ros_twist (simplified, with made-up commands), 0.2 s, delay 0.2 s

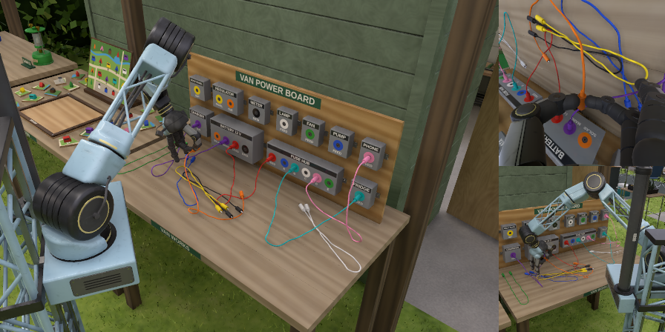R 468 559 114, 45 -36 -82, -43 71 -55, 7, tips 0 -15 159, 30 100 173, 0 15 160, -30 101 173. Base. Camera 178 -888 985, 29 79 -54, 94 -34 1

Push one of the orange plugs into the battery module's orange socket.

twist: {linear: {x: 0.115, y: 0.077, z: -0.029}, angular: {x: -0.03, y: -0.01, z: -0.01}}
gripper: {position: 0.000}
thumb: {thumb_x: 0.000, thumb_y: 0.003, thumb_z: -0.005}
index: {index_x: 0.000, index_y: 0.000, index_z: 0.000}
middle: {middle_x: 0.000, middle_y: -0.009, middle_z: -0.009}
ring: {ring_x: 0.000, ring_y: 0.000, ring_z: 0.000}
cmd_vel: {linear: {x: 0.000, y: 0.000}, angular: {z: 0.00}}
